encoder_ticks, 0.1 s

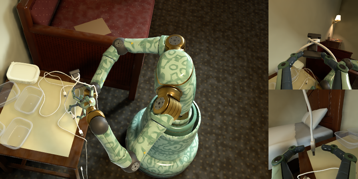R joints 93 5 -109 76 -82 -20 -102, 506 208 155, 36 93 -7, 93 -36 -6, 28, tips 0 -20 84, 0 19 84. L joints 53 55 9 116 107 -54 77, 456 211 452, 61 -79 8, -79 -61 6, 33, tips 0 20 96, 0 -24 96. Torso joints 84. Camera 254 769 1447, 0 -51 -86, -98 -17 10
3112,2108,802,2910,1111,1823,887,28,0,-20,84,0,19,84,2653,2674,2155,3367,3270,1435,2923,33,0,20,96,0,-24,96,84

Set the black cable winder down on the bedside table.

3108,2082,801,2872,1083,1824,923,21,0,-17,83,0,13,82,2654,2674,2155,3367,3270,1436,2923,17,0,4,91,0,1,88,84
